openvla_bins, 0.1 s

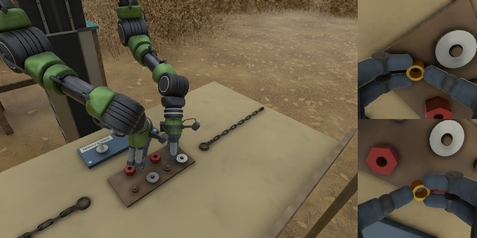R -113 128 669, -3 80 60, -24 58 -78, 8, tips 0 -12 127, 12 14 131, -12 13 130. L -20 117 743, -2 80 60, 4 60 -80, 11, tips 0 15 130, 12 -14 132, -12 -13 132. Base. Camera 1411, 3 -80 -60

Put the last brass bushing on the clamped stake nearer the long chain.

124 126 129 126 138 137 0 128 128 128 128 128 128 128 128 128 128 128 128 128 128 128 0 128 126 126 128 127 126 128 129 126 128 128 128
